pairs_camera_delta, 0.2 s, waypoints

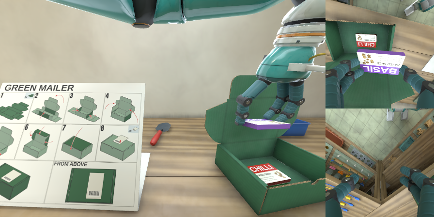R 354 142 -97, 13 92 38, -68 -20 70, 84, tips 0 -52 145, 12 49 147, -12 49 147. L 227 22 262, -2 89 46, -99 6 -16, 76, tips 0 49 145, 12 -47 147, -12 -41 146. Base. Head 46 16. Camera 281, 0 -96 -27

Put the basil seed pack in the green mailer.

R: position x=+0 y=+0 z=+0 rotation rx=+0.0 ry=+0.0 rz=+0.1 grip=-1 thumb thumb_x=+0 thumb_y=+0 thumb_z=+0 index index_x=+0 index_y=+0 index_z=+0 middle middle_x=+0 middle_y=+0 middle_z=+0 | L: position x=+39 y=+36 z=+13 rotation rx=+0.2 ry=+0.2 rz=-0.4 grip=-15 thumb thumb_x=+0 thumb_y=-15 thumb_z=-1 index index_x=+0 index_y=+16 index_z=-1 middle middle_x=+0 middle_y=+7 middle_z=-1 | base forward=+0 left=+0 turn_left=+0.0 | head pan=-0.1 tilt=+0.0
